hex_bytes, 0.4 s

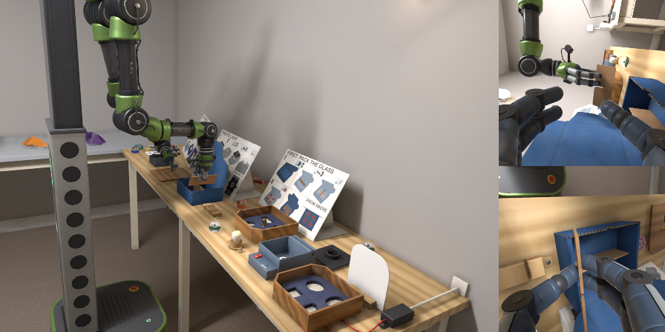R -195 564 1641, -27 85 45, -42 -53 74, 0, tips 0 -10 145, 12 5 146, -12 5 147. L -331 540 1818, 50 -10 -86, 5 99 -9, 40, tips 0 29 146, 12 -28 147, -12 -28 147. Base. Camera 714, 2 29 96, 100 -6 0

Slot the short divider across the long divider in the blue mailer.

8819B88AB2EE800811FFF8008008008008008008008008007FE8078C8800800800AE7800800800800800800800800800800800800
